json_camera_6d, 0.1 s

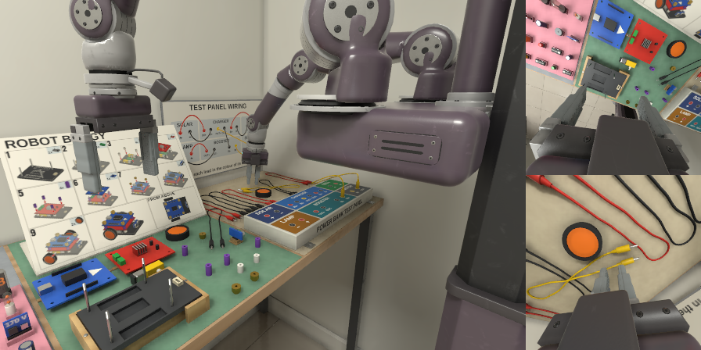R -40 22 1090, -10 94 34, -99 -6 -13, 19. L -222 0 454, -1 96 28, 47 -24 85, 94. Base. Camera 358, 1 -96 -27
{"right": {"position": [-0.040, 0.022, 1.090], "rotation": [0.100, 0.345, -0.933, -0.990, -0.060, -0.128], "gripper": 0.019}, "left": {"position": [-0.222, 0.000, 0.454], "rotation": [-0.883, -0.139, 0.448, 0.469, -0.238, 0.851], "gripper": 0.094}, "base": [0.000, 0.000, 0.000]}

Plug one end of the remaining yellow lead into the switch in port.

{"right": {"position": [-0.043, 0.021, 1.091], "rotation": [0.478, 0.347, -0.807, -0.868, 0.048, -0.494], "gripper": 0.019}, "left": {"position": [-0.222, 0.000, 0.454], "rotation": [-0.883, -0.139, 0.448, 0.469, -0.238, 0.851], "gripper": 0.094}, "base": [0.000, 0.000, 0.000]}
